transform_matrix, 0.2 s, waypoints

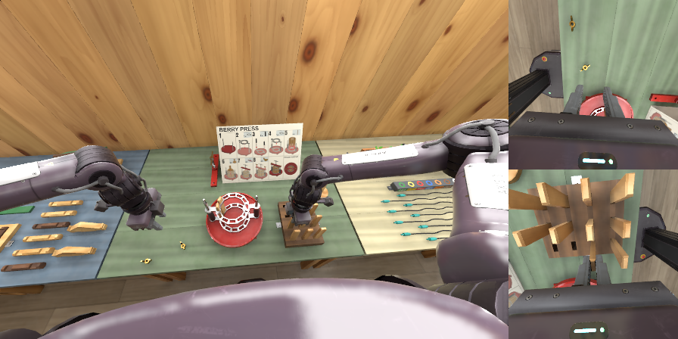R 372 -189 133, 0 0 -100, -100 2 0, 9. L 377 284 221, 1 0 -100, 100 -3 1, 34. Base. Camera 131 -7 774, 61 -6 -79, -10 -99 0
right matrix: -0.021 -1.000 0.000 0.372 -1.000 0.021 0.001 -0.189 -0.001 0.000 -1.000 0.133; gripper: 0.009
left matrix: 0.031 1.000 0.006 0.377 1.000 -0.031 -0.003 0.284 -0.003 0.006 -1.000 0.221; gripper: 0.034
base: 0.000 0.000 0.000

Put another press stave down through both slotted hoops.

right matrix: -0.021 -1.000 0.000 0.372 -1.000 0.021 0.001 -0.189 -0.001 0.000 -1.000 0.146; gripper: 0.000
left matrix: 0.031 1.000 0.005 0.377 1.000 -0.031 -0.005 0.284 -0.005 0.006 -1.000 0.221
